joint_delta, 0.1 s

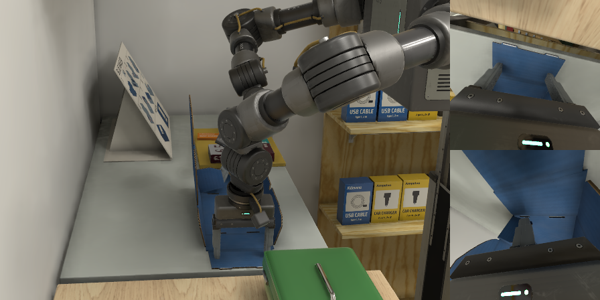R joints 74 27 -110 114 -35 -47 72, 493 -67 918, 48 36 -80, -88 22 -42, 0. L joints 88 40 -121 100 -49 -2 58, 486 271 896, 0 -17 -99, 100 -1 0, 90. Torso joints 847. Camera 644 1407 1515, -10 -94 -33, -99 10 1

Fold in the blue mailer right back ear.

R541351505428263511698500 L489498500489510499498501
